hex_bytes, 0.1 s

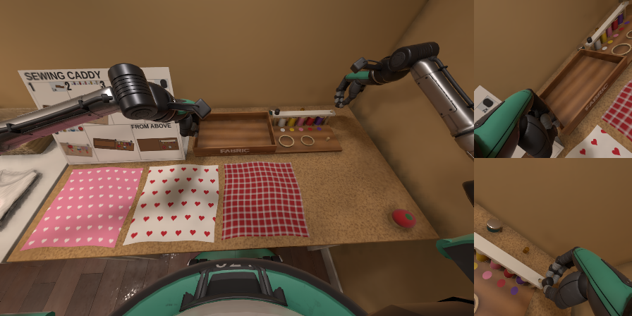R 385 361 501, 0 100 0, -4 0 100, 10, tips 16 33 124, 23 60 125, 7 57 126, -10 43 56, -22 41 51. L -122 341 321, 0 100 0, -23 0 -97, 0, tips 21 -44 80, 17 -48 125, 6 -44 74, -10 -40 66, -22 -39 60. Base. Camera 1294, 0 82 57, 100 0 0

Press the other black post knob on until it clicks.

80382A826800800800FFF800800800800800800800800800800800800800800800800800800800800800FFF800800800800800800800800800800800800800800800800800800
